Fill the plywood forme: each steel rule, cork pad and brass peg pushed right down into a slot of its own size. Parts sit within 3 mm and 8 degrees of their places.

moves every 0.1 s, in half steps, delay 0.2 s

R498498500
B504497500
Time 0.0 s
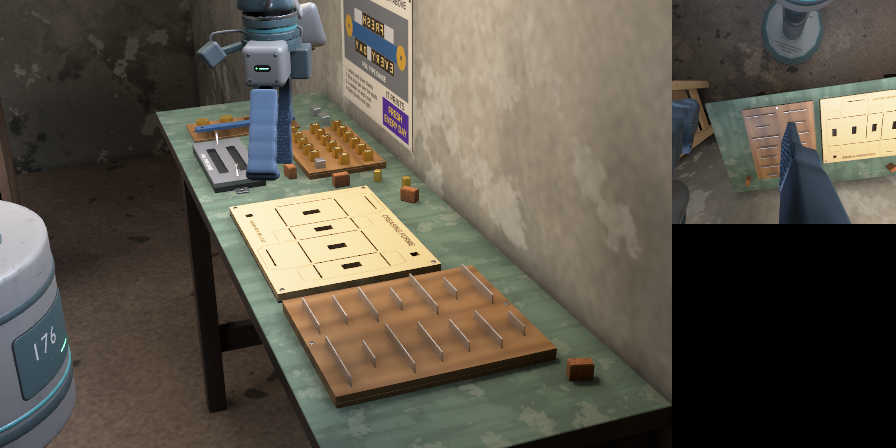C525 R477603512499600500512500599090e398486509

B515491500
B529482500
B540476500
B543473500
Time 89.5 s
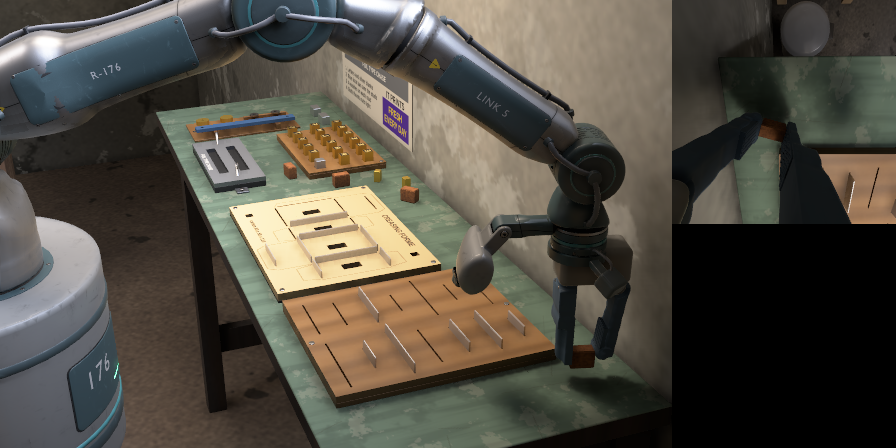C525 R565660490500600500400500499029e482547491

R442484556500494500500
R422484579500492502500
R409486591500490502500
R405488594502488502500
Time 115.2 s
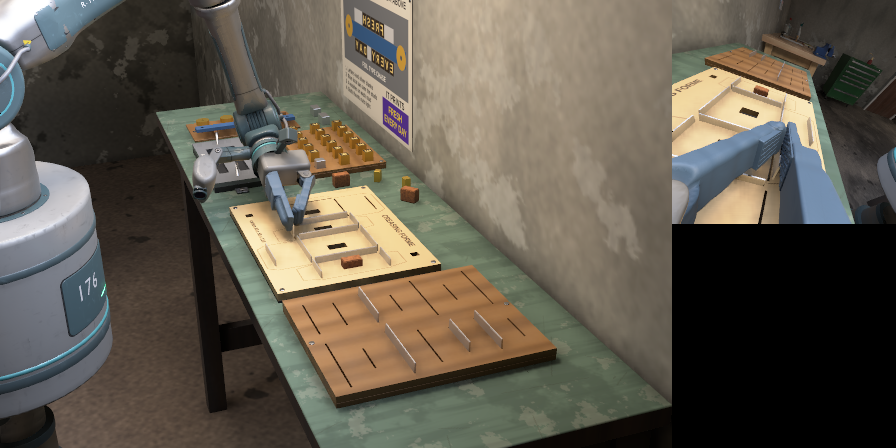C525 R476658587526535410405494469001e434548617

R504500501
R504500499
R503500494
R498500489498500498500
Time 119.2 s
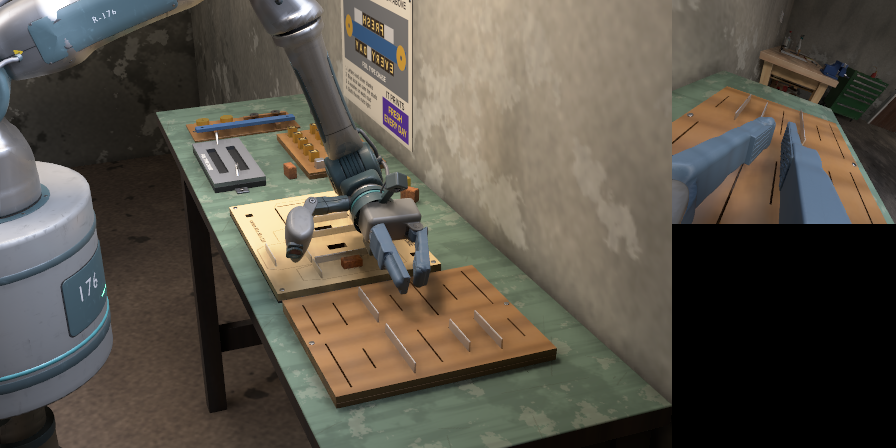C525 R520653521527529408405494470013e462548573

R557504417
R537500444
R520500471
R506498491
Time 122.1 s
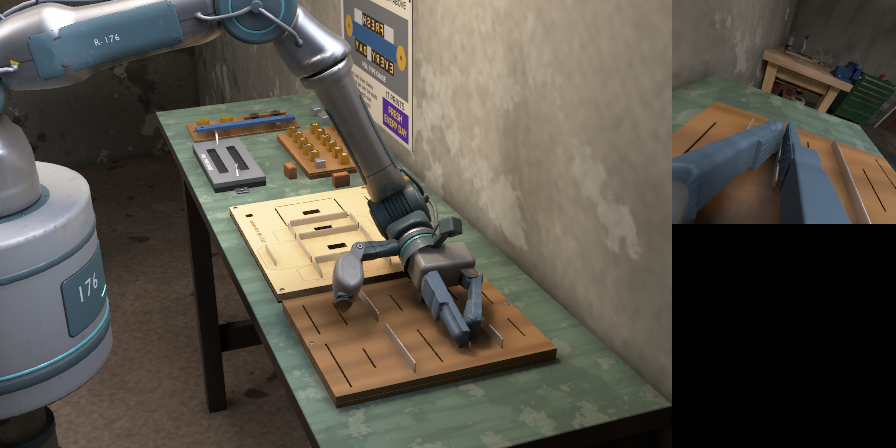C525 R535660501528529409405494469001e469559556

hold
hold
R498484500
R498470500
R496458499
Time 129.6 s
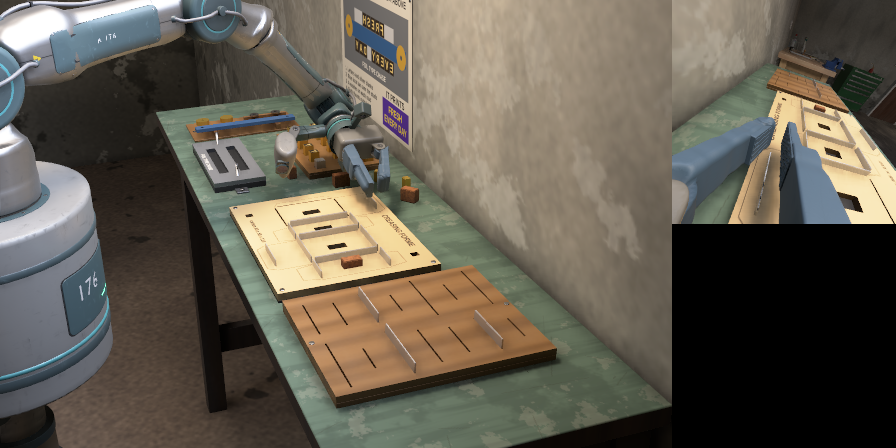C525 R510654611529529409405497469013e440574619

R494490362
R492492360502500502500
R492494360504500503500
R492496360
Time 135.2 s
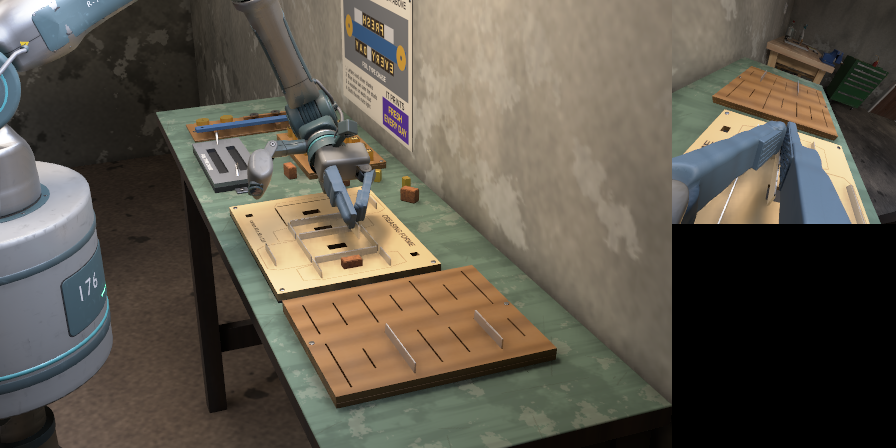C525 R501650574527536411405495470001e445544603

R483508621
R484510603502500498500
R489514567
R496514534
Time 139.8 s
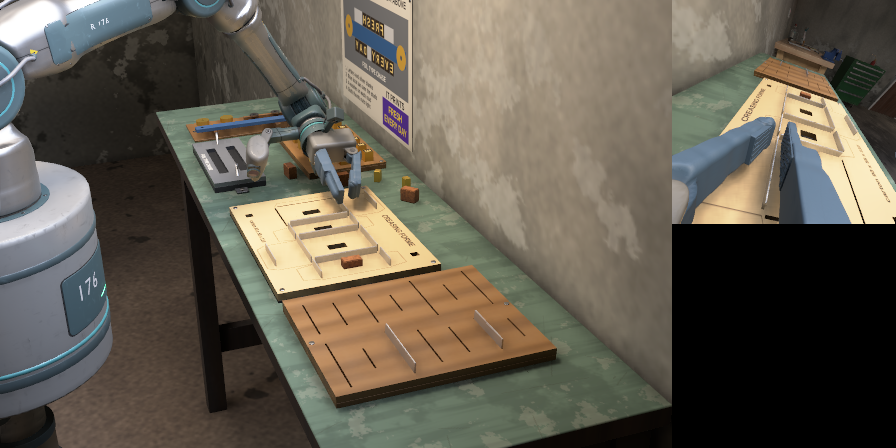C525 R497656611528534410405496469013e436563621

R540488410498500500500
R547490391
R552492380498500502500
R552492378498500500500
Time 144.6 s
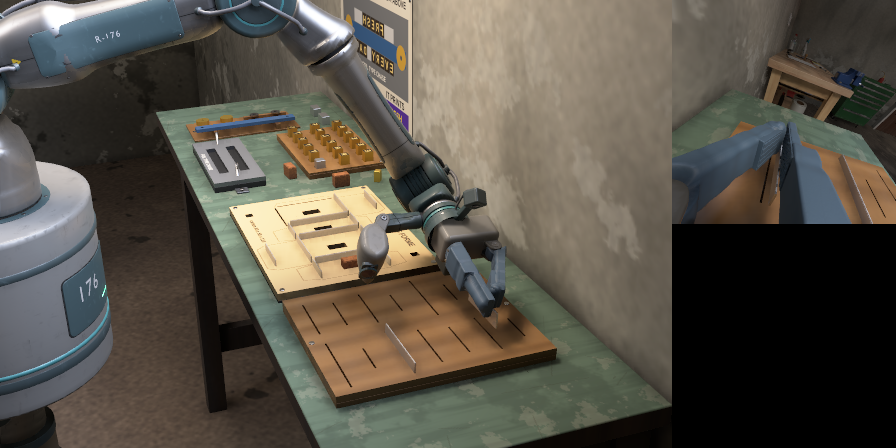C525 R542652509528529408405493469001e467555562

R420492601
R418494600
R418496600502502500500
R418496600
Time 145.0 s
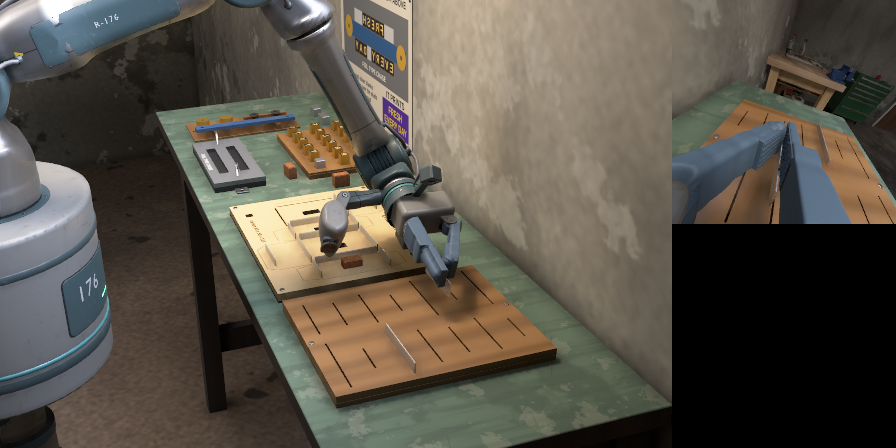C525 R529651526528529409405494469001e463550573

R418496600502502500500
R418498600502502500500
R420500601
R419500603502502498500
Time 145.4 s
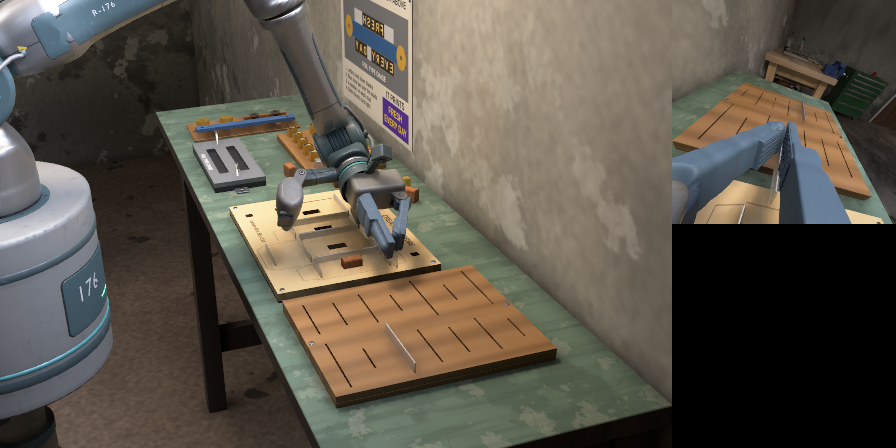C525 R512650548528530409405495469001e455546588

R417502602504502499500
R417502602
R418504600
R420506601502500500500
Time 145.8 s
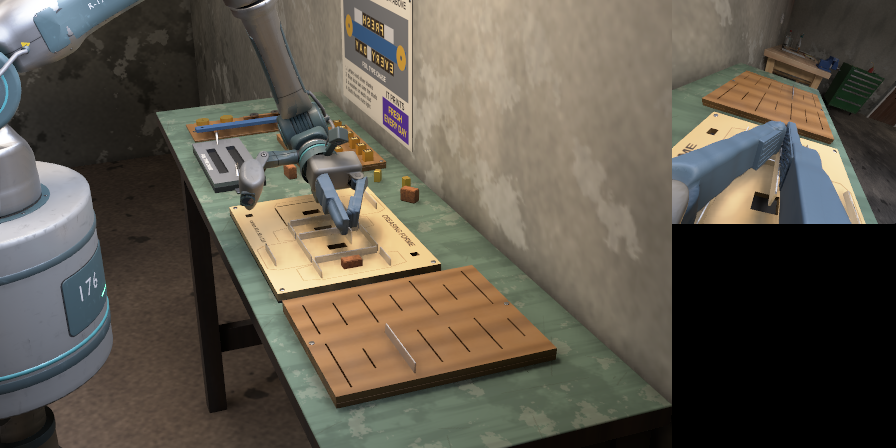C525 R494650572528531409405496469001e442544607

R420506599
R425508592502502500500
R436508577502502500500
R457510553
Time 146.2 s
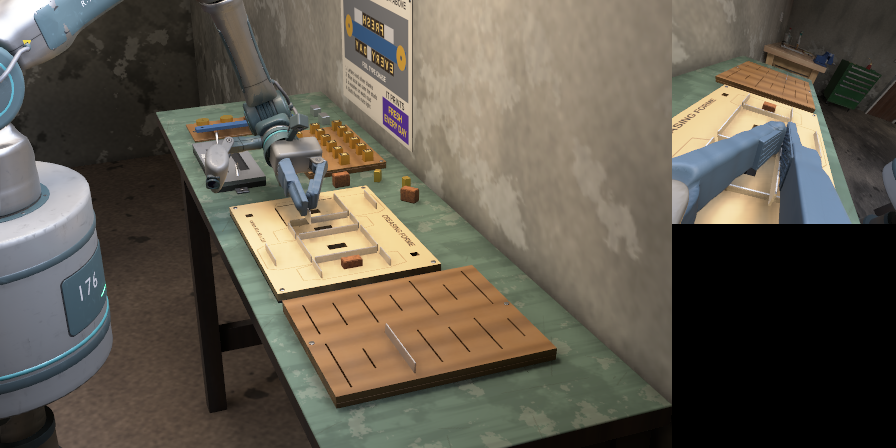C525 R478652594529532410405496469001e430547620

R476512528
R490516508
R496516501
R498510500
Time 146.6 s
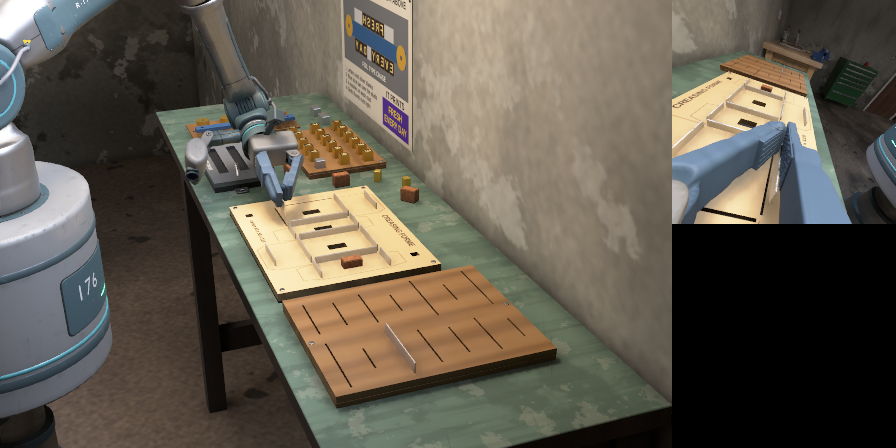C525 R471654604528532410405496469001e426551625

hold
hold
hold
R498498498
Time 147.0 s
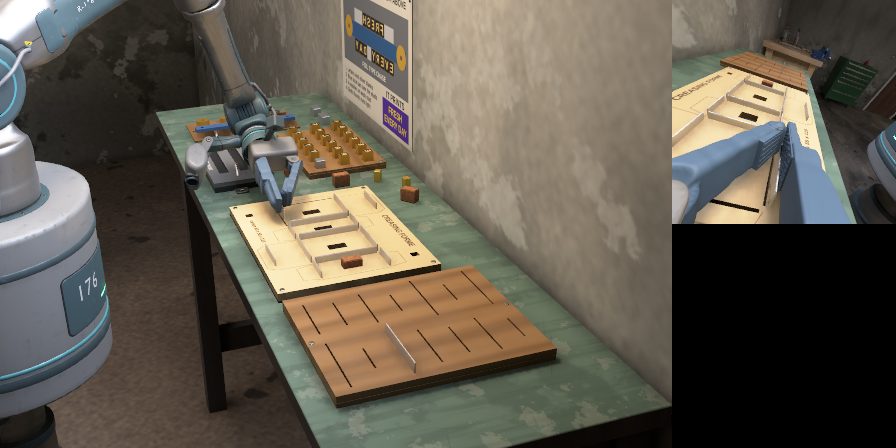C525 R471657604528533410405496470001e426552625

R498502498
R498506498
R498508498
R498506498
R500502498502498500500
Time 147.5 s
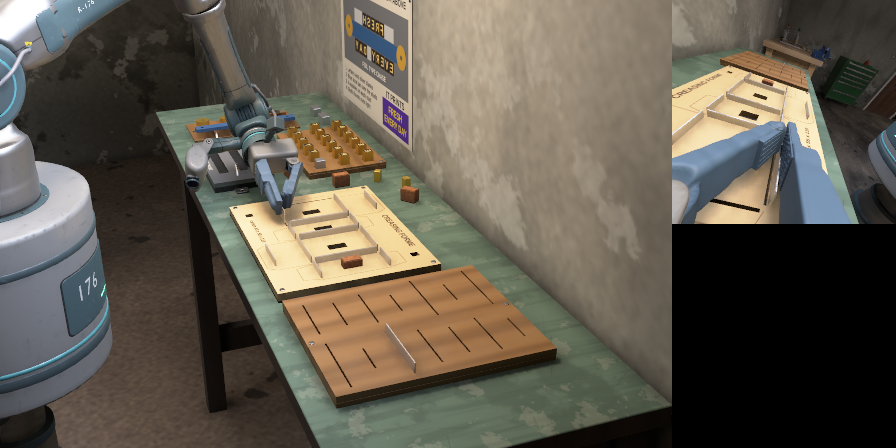C525 R471658604528532410405496470001e426553625

R502498500
R504500501
R505500497500500500500
R502498492
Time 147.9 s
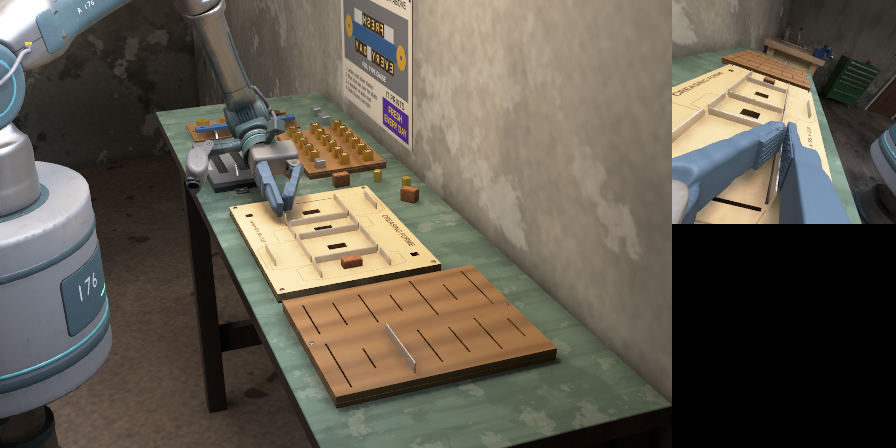C525 R471659604528533410405496469001e426553625

R500498492498500498500
R496502497496500497500
R494506499494500499500
R496506499494500499500
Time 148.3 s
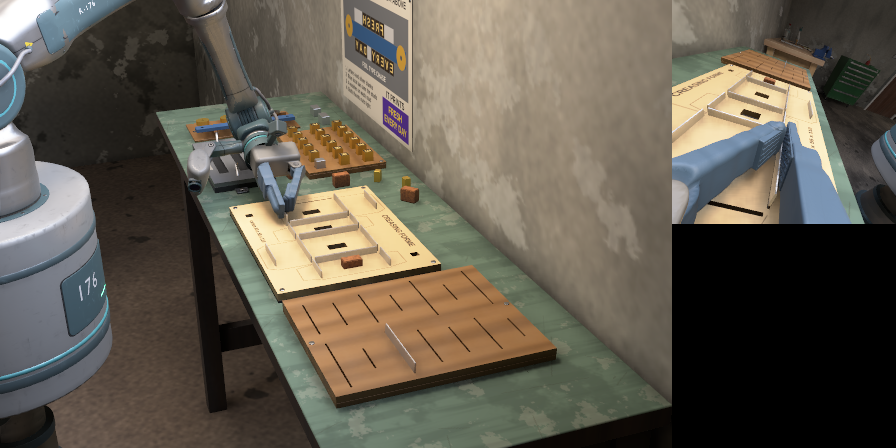C525 R472659603528532410405496469001e427554625

R496504499
R496500499498500498500
hold
hold
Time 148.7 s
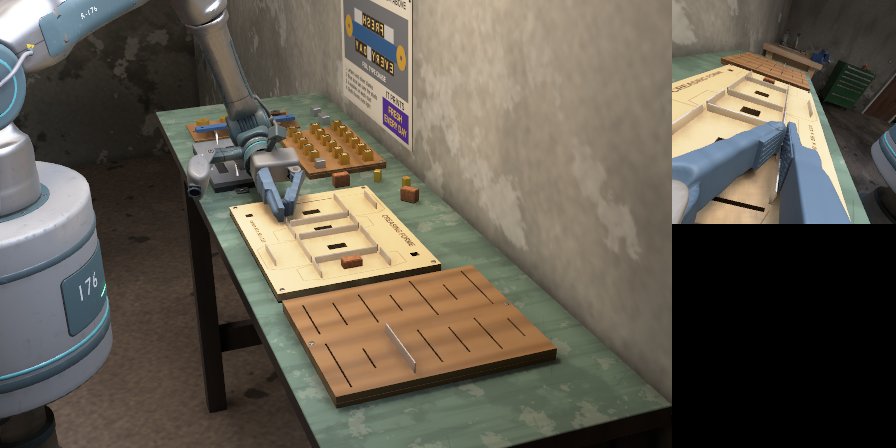C525 R471661603528529409405496469001e427557626

R496496497500500500510
R496496497500500500507
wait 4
R498498500
hold
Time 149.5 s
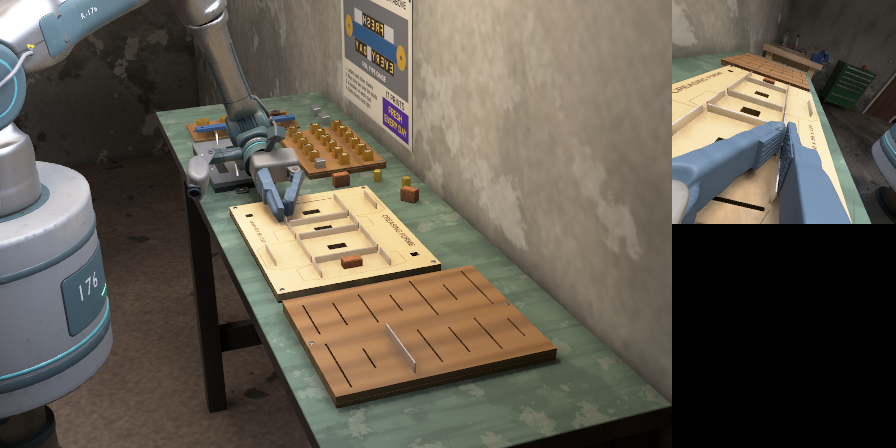C525 R471661603529529409405497469006e427558627

hold
hold
R496484497
R495474495
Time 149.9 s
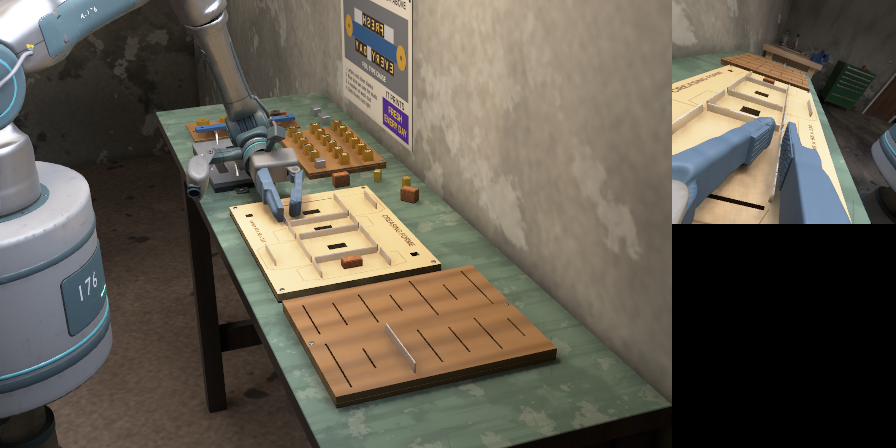C525 R471661603529529409405497469013e427558627

R497468493
R500472488
R513478466
R522486437
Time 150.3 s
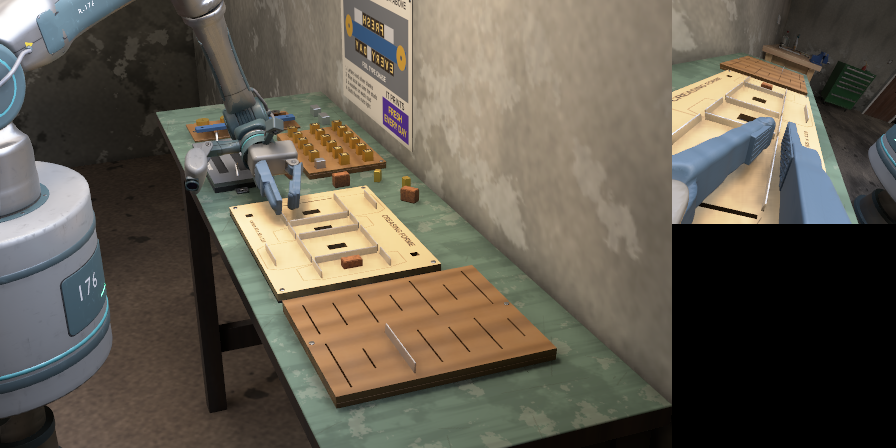C525 R471656603529529409405497469013e426554626

R536490409
R543492390500500502500
R548492379
R548492377
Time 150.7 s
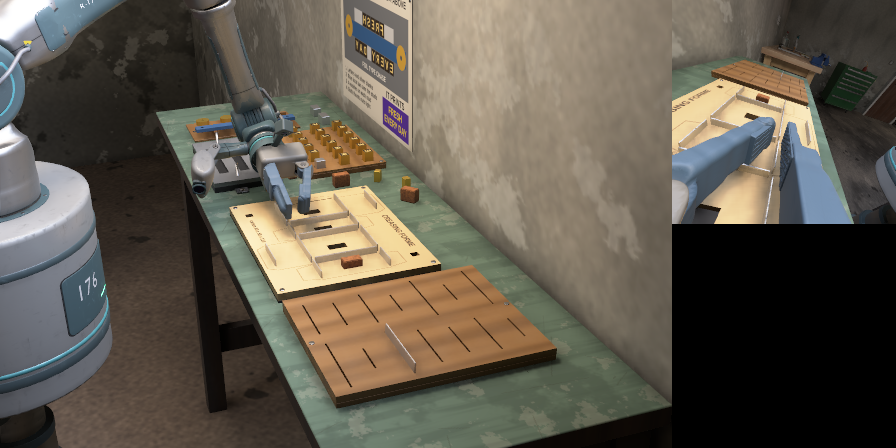C525 R478654585528529409405496469013e434547617

R550494377
R550496377
R550496375
R548496375
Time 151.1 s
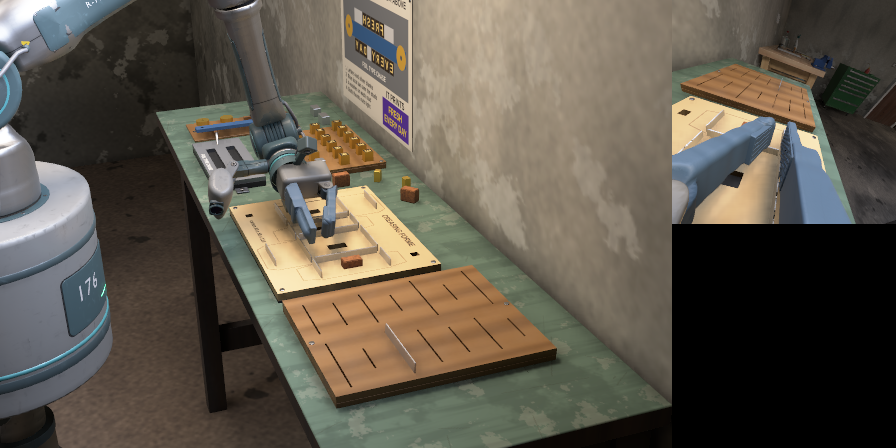C525 R487653563528529409405495469013e443544606

R548498377500500500500
R550500377
R550502375
R550504375
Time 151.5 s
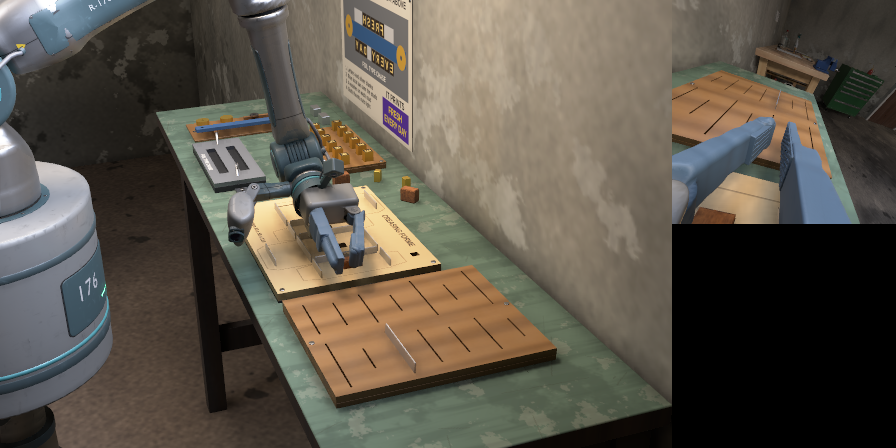C525 R499653534528529408405495470013e456543583

R550502377
R550502379
R543504390500500500500
R536504407
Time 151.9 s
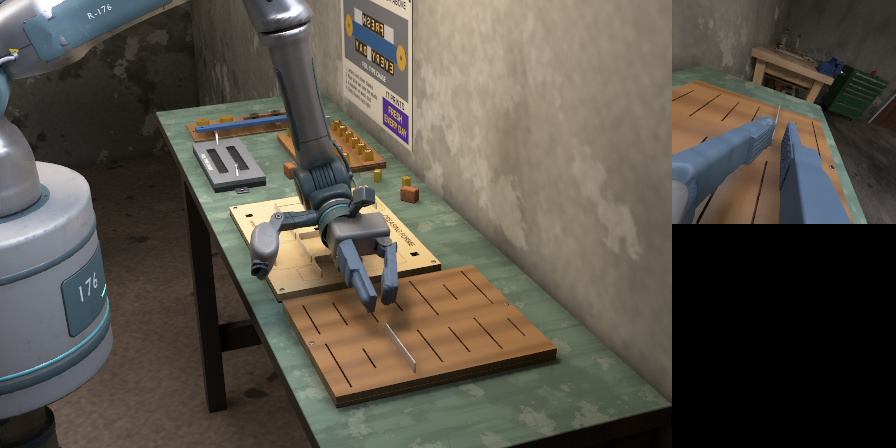C525 R509654508527530409405495470013e463544563

R526500438
R514498468498498500500
R504498489
hold
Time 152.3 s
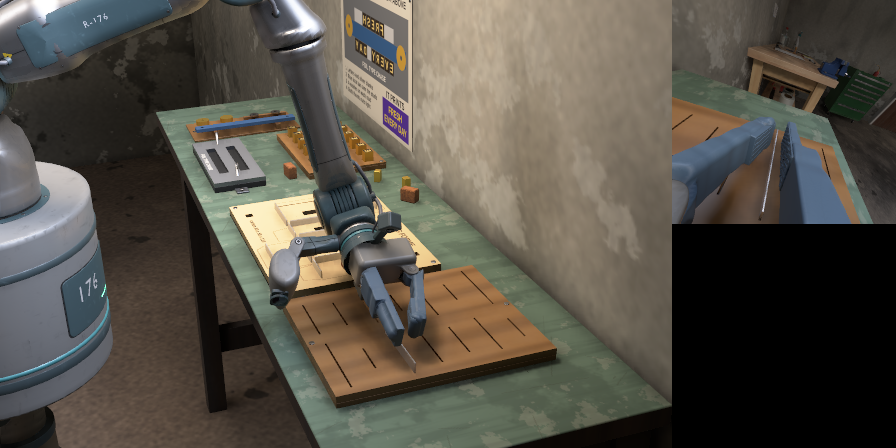C525 R515655494527530408405494470013e465546552

hold
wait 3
R498498502
hold
hold
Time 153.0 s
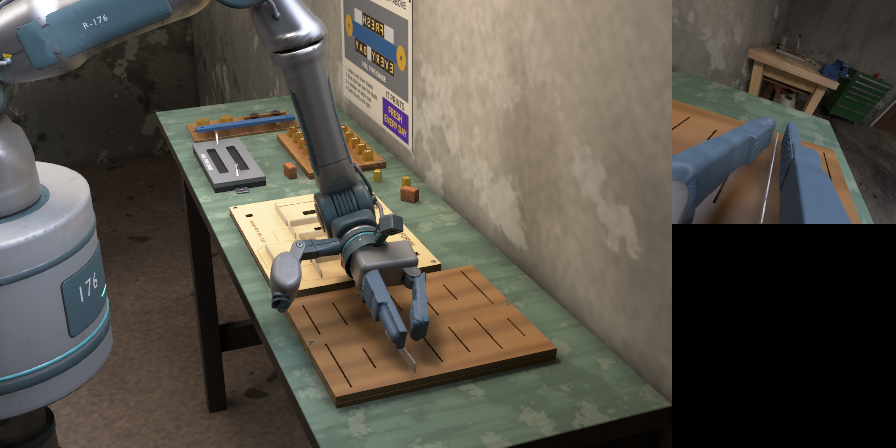C525 R515655494528529408405494470013e466547552

hold
R497502504
R499508506500500502500
R499514504
R500516502
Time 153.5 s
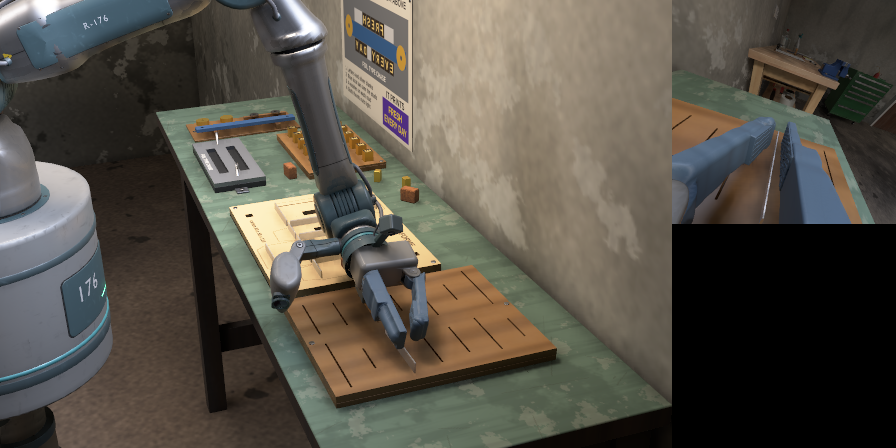C525 R515657494527529408405494470013e466548552

R498514500
R498508500
hold
R498498500
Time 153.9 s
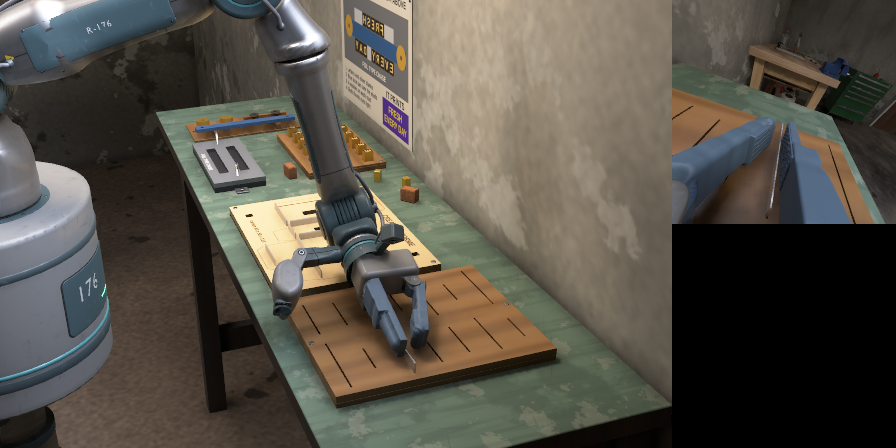C525 R515660495527529408405493470013e467551553

R498498500
hold
hold
R500500500
R502500500500500500487
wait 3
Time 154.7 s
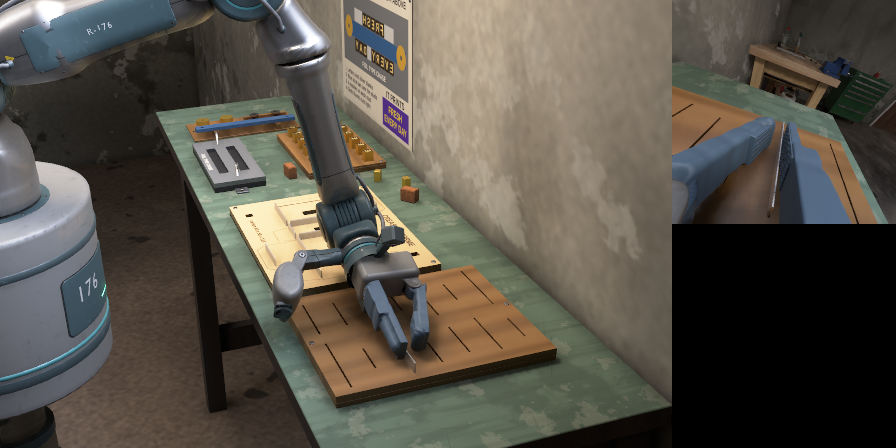C525 R515660495527529408405493470013e467551553

hold
hold
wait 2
R500484500
R498470500
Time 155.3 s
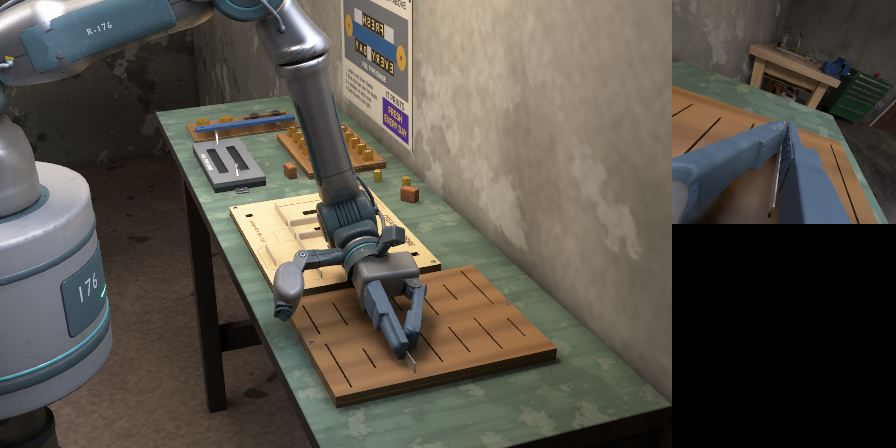C525 R515660495527529408405493470001e467551553

R498460502
R497460506500498500500
R494468521500492500500
R488480542500486500500
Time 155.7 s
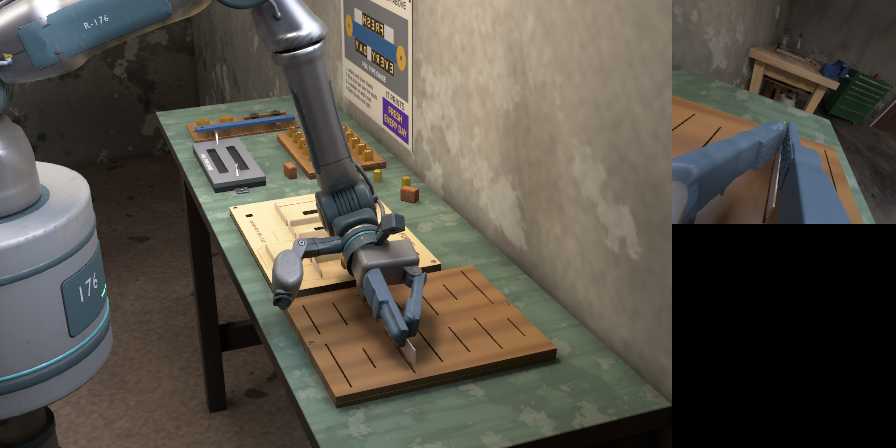C525 R515654495528529409405493469001e465545553

R479486577500474500500
R475488607500462500500
R470490625502456500500
R469492630502456500500
